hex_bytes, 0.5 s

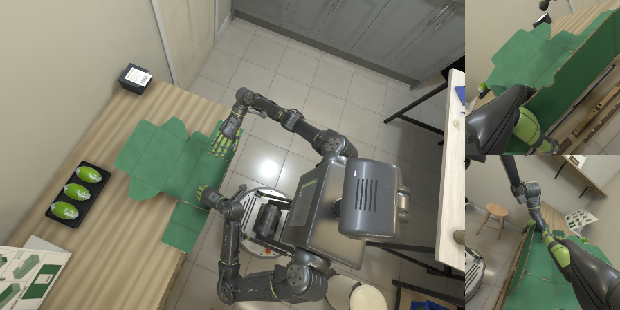R 71 918 365, -2 97 -23, -53 -21 -82, 29, tips 55 104 75, 26 141 100, 4 154 102, -18 145 97, -39 120 88. L -12 1022 140, -6 100 4, 80 8 -59, 96, tips 16 7 123, 21 -106 124, 4 -106 125, -13 -107 121, -28 -104 102. Base. Camera 1885, 8 94 32, 100 -9 0

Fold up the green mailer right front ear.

B153E399C55B850938B2E8008008008008008008008008008008008008008008008088047FD8008008000008008008008008008008008008008008008008008008008007FF802
